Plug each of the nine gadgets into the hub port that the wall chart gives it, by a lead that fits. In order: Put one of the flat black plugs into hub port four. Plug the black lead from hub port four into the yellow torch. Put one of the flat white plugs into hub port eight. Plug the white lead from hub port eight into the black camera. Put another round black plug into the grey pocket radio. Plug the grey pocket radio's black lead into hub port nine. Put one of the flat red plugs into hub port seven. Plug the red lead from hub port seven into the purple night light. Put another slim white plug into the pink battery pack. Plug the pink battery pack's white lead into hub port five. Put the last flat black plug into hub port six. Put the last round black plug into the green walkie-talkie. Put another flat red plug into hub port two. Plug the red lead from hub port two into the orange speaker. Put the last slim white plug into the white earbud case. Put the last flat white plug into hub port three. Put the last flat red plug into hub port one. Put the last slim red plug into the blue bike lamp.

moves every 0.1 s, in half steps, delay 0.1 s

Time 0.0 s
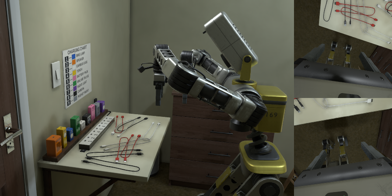C517 R551614619500600500511500599110e578570685 L516601568500600500511500599110e532559499

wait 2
L502500504504498498500
L507502509508496495500
L513502515511492491500e501500492
L518502520517488486500e503500488
L521498526523484484500e502502484
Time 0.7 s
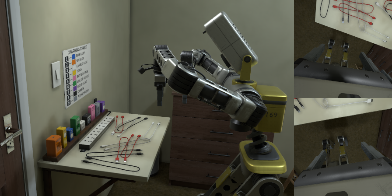C517 R551614619500600500511500599110e578570685 L518601571505600507507493600110e532559498

L525496530526480479500e502506482
L529490535530476473500e502506480
L530484541533470469500e502510476
L528474546535466463500e504508474
L527464548538462458500e505510471
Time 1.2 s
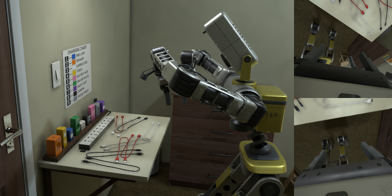C517 R551614619500600500511500599110e578570685 L525599580522591535480469593110e533560493

L523450548540456452500e507510467
L512438545541450444500e507512465
L498426542540446438500e509514463
L481418536542444432500e510516461
L464412527541440426500e512516461
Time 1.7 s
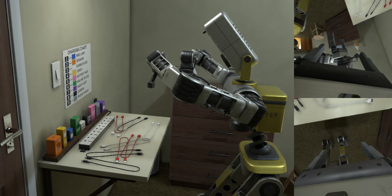C517 R551614619500600500511500599110e578570685 L528583592534555576427464558110e535563484

L443410513540438418500e514518458
L421414497542436412500e514518460
L400424479541434408500e516520458
L382440459541434404500e518520458
L370464438541434400500e520520460
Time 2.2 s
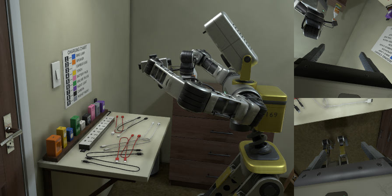C517 R551614619500600500511500599110e578570685 L509561592501504600404527500110e539567474

L364490419540434396500e522522460
L366520400542434396500e524522460
L377550385542434396500e526520461
L394580376540432394500e527522463
L419610371536434394500e529518465
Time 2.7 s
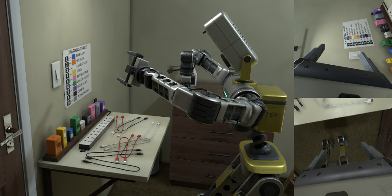C517 R551614619500600500511500599110e578570685 L474565566440497580477596486110e545572463

L447628368535434398500e529518467
L475638368533432400500
L502644369533432400500
L522640373535432402500
L541630382535432406500
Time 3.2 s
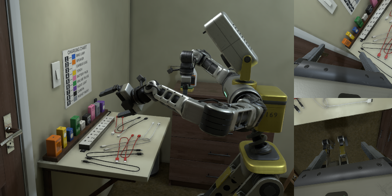C517 R551614619500600500511500599110e578570685 L466600532422548540561573531110e553578454

L558616396532434413500
L574600415528438417500
L584584432525444421500
L589568445521450428500
L590552455518456434500
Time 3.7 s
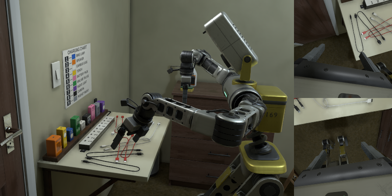C517 R551614619500600500511500599110e578570685 L485628508459588524559505581110e561583448

L587536466514462438500
L578524474511468445500
L569516481510474453500
L561508486508478461500
L551502489507484467500
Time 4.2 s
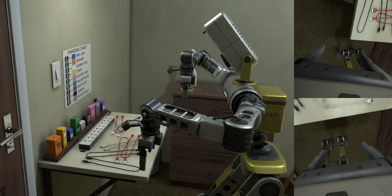C517 R551614619500600500511500599110e578570685 L506636500499596529525472593110e566585445

L539500492505488473500
L527500493502492480500
L518500496501494488500
hold
L502500500
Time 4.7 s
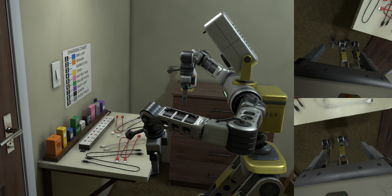C517 R551614619500600500511500599110e578570685 L515636499514594533510466593110e569586444

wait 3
R502500498498500498500
R507502493496502496500
R513502485489504493500
R518502478485506489500
R523500472481506486500e509502505
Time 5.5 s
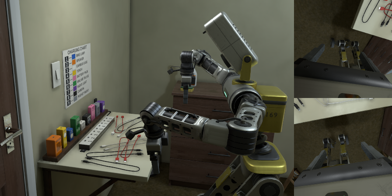C517 R552614617503600496513503599110e578571686 L515636499514594532511466593110e569587443

R529498465476508482500
R534494457470512479500
R535486450465516475500e513512509
R537478446463518469500e515510511
R536468440459522466500e517512510
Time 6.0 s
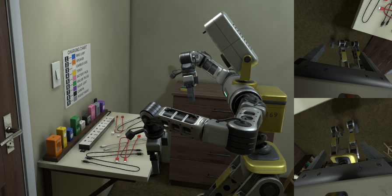C517 R560613607518594472525524594110e580573688 L515636499514594532511466593110e569586444

R534456438456526462500e519514512
R528442437454530458500e519516512
R518430438451534454500e521518514
R505418443449538451500e523522514
R489408453449542445500e527520513
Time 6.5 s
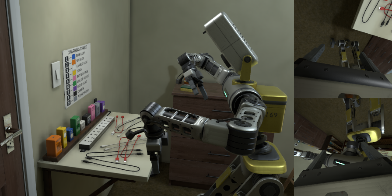C517 R568600591535564432558542569110e585576690 L515636499514594533511466593110e569587444

R470402463450546438500e527520513
R450400477450550434500e531518513
R429402495449552431500e533520513
R413412512451554426500e533518509
R396426530452554422500e533518509
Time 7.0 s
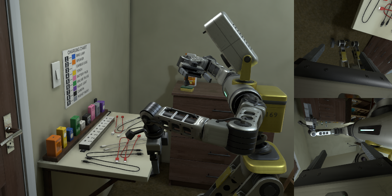C517 R559574583517508402597517519110e592581694 L515636499514594533511466593110e569586444

R384446549454554418500e535522511
R376474566456554414500e535520509
R371504583455554406500e535516507
R369534597454554396500e533512505
R370566607453552388500
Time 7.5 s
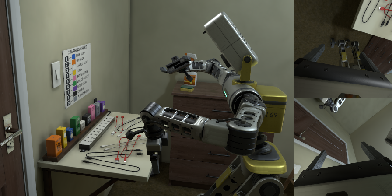C517 R528563597459476412578441480110e601586696 L515636499514594532511466593110e569587444

R382590610449550384500
R398608610445550383500
R422616606443552387500
R449620597444554393500
R474622589444556397500
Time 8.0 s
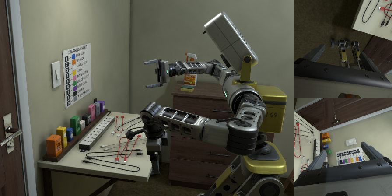C517 R499588625416513447480402507110e603587696 L515636499514594532511466593110e569587443

R497618579447556403500
R519610569451556408500e490494497
R537600555456556414500e490492497
R550588543460556417500
R558576535467552423500
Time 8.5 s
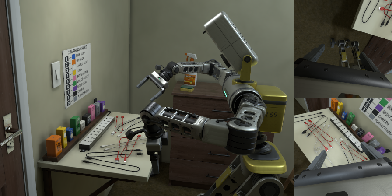C517 R500618644431565469436465568110e601587696 L515636499514594532511466593110e569586444

R563560526471548428500
R566548520475546432500
R566536514480542438500
R561526510485536443500
R555518507487530449500
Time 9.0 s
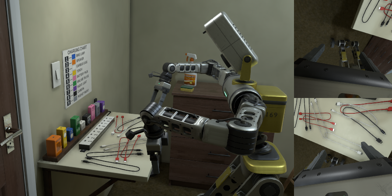C517 R516633651471591471469520593110e599587696 L515636499514594532511466593110e569587443

R551512503490526457500
R544506502494522462500
R536502503495518468500
R528500501496514474500
R520500502498510482500
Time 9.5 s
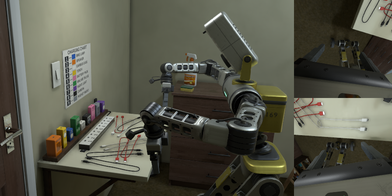C517 R529636652499594466503534594110e597587695 L515636499514594532511466593110e569587444

R512498501499506490500
R506498499500502496500
R502500500500500498500
hold
hold
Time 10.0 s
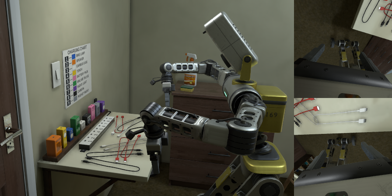C517 R532636653506593465511534593110e597587695 L515636499514594532511466593110e569587444

hold
R500494500e502490500 L500494500
R500480500e500478500 L500480500e500482500
R500464500e500464500 L500464500e500466500
R500454500e500456500 L500452500e498456500
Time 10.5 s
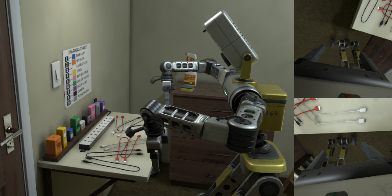C517 R532633652507593465510534593110e597585695 L515633499514594532511466593110e569585444

R500446500e500452500 L500448500e498454500
R500446500e500452500 L500448500e500452500
R498454500e500454500 L500454500e500454500
R498468500e500458500 L500466500e500458500
R500486500e500474500 L500486500e500474500
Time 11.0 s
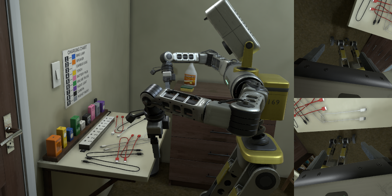C517 R532620653507593465510534593110e597573695 L515619499514594532511466593110e569573444

hold
hold
hold
hold
L500498500
B500500493
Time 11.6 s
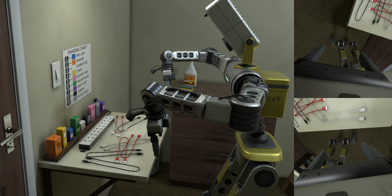C517 R532619652507593465510534593110e597569695 L515619499514594532511466593110e569570443

B500500481
R500500502 B500500466
L500500502 B500500453
R502500502 L500500502 B500500442
R502500502500502500500 L500500502 B500500433
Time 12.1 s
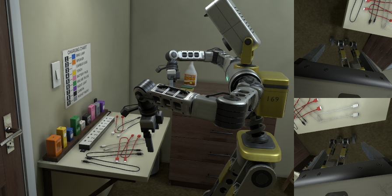C517 R540619660503593465519534592110e609569697 L509619508517594531519466592110e558569448

L500500502500502500500 B500500428
B500500426
B500500427
B500500431
B500500438
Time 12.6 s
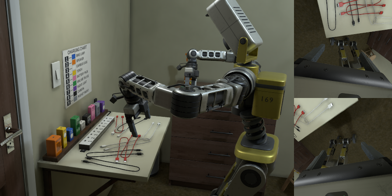C517 R568619677494593465543534584110e644570694 L498619539525594525543466584110e529569468

B500500449
B500500461
B500500475
R498498498 L500500498
R496498498500498500500 L500500498500498500500 B507500499
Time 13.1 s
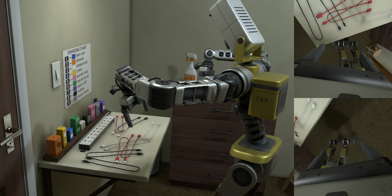C517 R588619684488593467557534575110e666570688 L495619560529594521557466575110e514569485

B519500501
B534500500
B546500500
R498502502 B555500501
L498500500 B560500501
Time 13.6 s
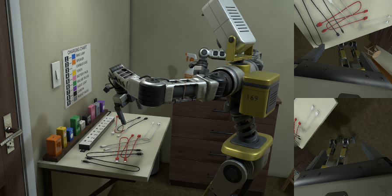C517 R578618691488593467556534575110e655569695 L485618567528594521556466575110e504570492

B563500501
B562500500
B558500500
B550500500
B540500501
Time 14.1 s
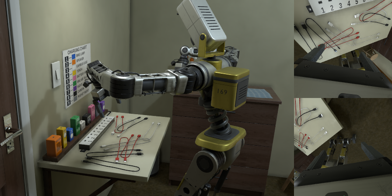C517 R551619711488593466556534575110e629569715 L459619587529594521556466575110e478569512

B528500501
B515500500
B504500504
B499500516
B500500533
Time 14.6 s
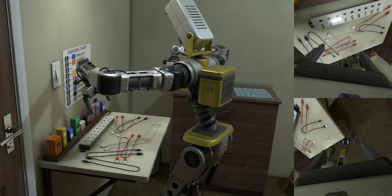C517 R540619719488593466556534576110e618569723 L448619594529594521556466576110e468569519

R498500498 L498502498 B502500548
L498502498 B502500559
R498500498 B502500567
L502498498 B503500571
R498500500 L500500498 B503500571
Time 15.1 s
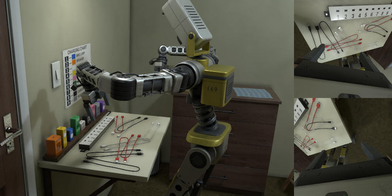C517 R519618711494593465541534584110e594569730 L451619572524594526541466585110e484570502

B502500566
B502500558
B501500546
L500500502 B501500531
R502500502 B500500514
